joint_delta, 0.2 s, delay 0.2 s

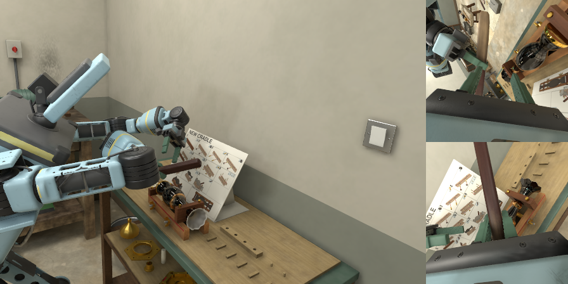R joints 133 13 -95 121 44 -103 -40, 513 -7 1003, 85 -5 -53, -34 -82 -45, 22. L joints 113 32 -63 71 129 -92 -7, 557 104 1028, -33 -75 -58, 65 26 -72, 60. Torso joints 352. Base. Camera 319 -1109 1487, 31 90 -30, 95 -30 7

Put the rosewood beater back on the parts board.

R501499500500500499500478 L500438504475542572539500 B500500500
